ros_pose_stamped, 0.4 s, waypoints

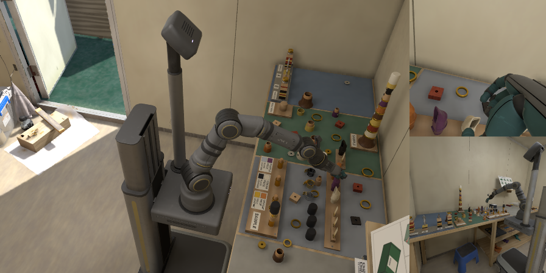R 574 180 156, 15 40 -90, 93 -37 -1, 28, tips 13 11 91, 13 68 91, 6 36 62. Base. Camera 317 -891 1318, -18 69 -70, 97 25 1
pose: {position: {x: 0.5737, y: 0.1802, z: 0.1557}, orientation: {x: -0.806, y: -0.548, z: -0.181, w: 0.127}}
gripper: {position: 0.0282}
thumb: {thumb_x: 0.0129, thumb_y: 0.0112, thumb_z: 0.0910}
index: {index_x: 0.0130, index_y: 0.0677, index_z: 0.0913}
middle: {middle_x: 0.0056, middle_y: 0.0363, middle_z: 0.0619}
base: {forward: 0.0000, left: 0.0000, turn_left: 0.000}

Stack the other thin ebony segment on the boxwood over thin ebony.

pose: {position: {x: 0.6961, y: 0.0871, z: 0.0733}, orientation: {x: -0.643, y: -0.739, z: -0.130, w: 0.150}}
gripper: {position: 0.0281}
thumb: {thumb_x: 0.0129, thumb_y: 0.0113, thumb_z: 0.0910}
index: {index_x: 0.0126, index_y: 0.0681, index_z: 0.0910}
middle: {middle_x: 0.0056, middle_y: 0.0371, middle_z: 0.0613}
base: {forward: -0.0001, left: 0.0000, turn_left: 0.000}
